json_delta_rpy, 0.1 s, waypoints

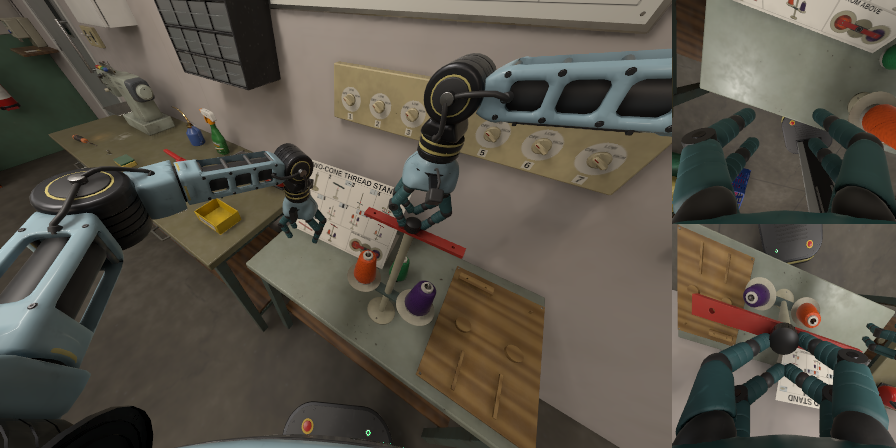R 455 -122 419, 0 0 -100, 16 99 0, 23, tips 18 -19 130, 19 20 131, -19 6 126, -19 -5 127. L 540 129 248, 0 0 -100, -17 -98 0, 59, tips 19 37 131, 19 -38 131, -19 -37 131, -19 37 131. Base. Camera 135 5 731, 68 6 -74, 8 -100 0

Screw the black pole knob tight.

{"right": {"position": {"x": -1.4, "y": -2.6, "z": 2.0}, "rotation": {"roll": 0.1, "pitch": 0.0, "yaw": -12.0}, "grip": 0.08, "thumb": {"thumb_x": 0.2, "thumb_y": 17.5, "thumb_z": -6.7}, "index": {"index_x": 0.0, "index_y": -25.8, "index_z": -11.7}, "middle": {"middle_x": 0.0, "middle_y": -11.2, "middle_z": -5.7}, "ring": {"ring_x": 0.0, "ring_y": 10.7, "ring_z": -6.2}}, "left": {"position": {"x": -0.1, "y": 0.0, "z": -0.5}, "grip": 0.52, "thumb": {"thumb_x": 0.0, "thumb_y": -0.2, "thumb_z": 0.0}, "index": {"index_x": 0.0, "index_y": 0.4, "index_z": 0.0}, "middle": {"middle_x": 0.0, "middle_y": 0.8, "middle_z": -0.5}, "ring": {"ring_x": 0.0, "ring_y": 0.2, "ring_z": 0.0}}, "base": {"forward": -0.3, "left": 0.0, "turn_left": 0.0}}
